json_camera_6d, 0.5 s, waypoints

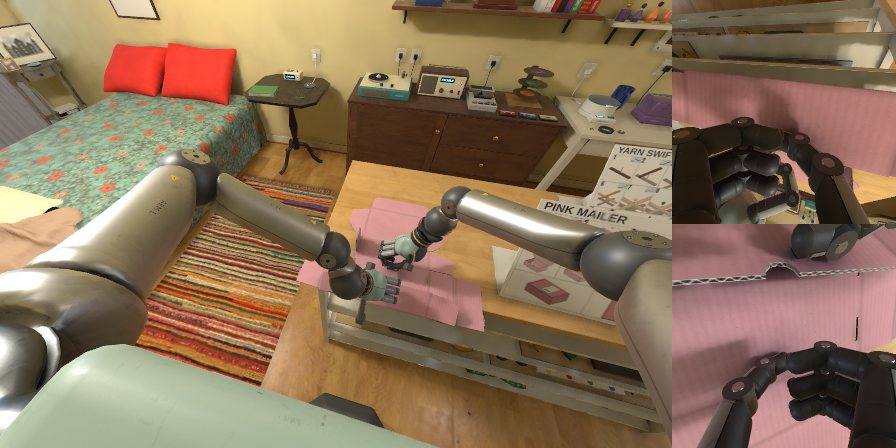R 173 133 796, -39 60 70, -87 -48 -8, 0, tips 0 -1 145, 23 11 108, 0 11 108, -23 11 108. L 125 178 719, 43 26 86, -86 -16 48, 0, tips 0 -5 142, 23 -11 108, 0 -12 108, -23 -11 108. Base. Head 15 49. Camera 1529, 0 -65 -76
{"right": {"position": [0.173, 0.133, 0.796], "rotation": [-0.285, 0.640, -0.714, -0.874, -0.480, -0.081], "gripper": 0.000, "thumb": [0.000, -0.001, 0.145], "index": [0.023, 0.011, 0.108], "middle": [0.000, 0.011, 0.108], "ring": [-0.023, 0.011, 0.108]}, "left": {"position": [0.125, 0.178, 0.719], "rotation": [-0.260, 0.952, -0.160, -0.864, -0.156, 0.478], "gripper": 0.000, "thumb": [0.000, -0.005, 0.142], "index": [0.023, -0.011, 0.108], "middle": [0.000, -0.012, 0.108], "ring": [-0.023, -0.011, 0.108]}, "base": [0.000, 0.000, 0.000], "head": [0.261, 0.859]}

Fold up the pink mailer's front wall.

{"right": {"position": [0.174, 0.140, 0.799], "rotation": [-0.285, 0.630, -0.722, -0.876, -0.478, -0.071], "gripper": 0.007, "thumb": [0.000, -0.014, 0.151], "index": [0.023, 0.011, 0.108], "middle": [0.000, 0.012, 0.108], "ring": [-0.023, 0.011, 0.108]}, "left": {"position": [0.121, 0.177, 0.710], "rotation": [-0.257, 0.953, -0.160, -0.866, -0.154, 0.476], "gripper": 0.000, "thumb": [0.000, 0.005, 0.148], "index": [0.023, -0.011, 0.108], "middle": [0.000, -0.011, 0.108], "ring": [-0.023, -0.011, 0.108]}, "base": [0.000, 0.000, 0.000], "head": [0.261, 0.859]}
